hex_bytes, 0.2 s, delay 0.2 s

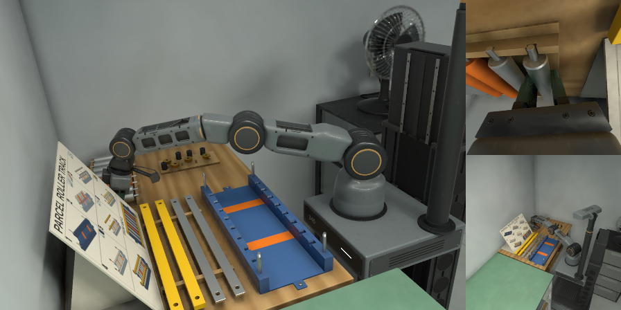R -394 583 1023, -34 94 7, 27 17 -95, 27. Base. Camera 616, -3 42 91, 100 8 0

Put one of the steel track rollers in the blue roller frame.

7C67CA586800800800FFF800800800
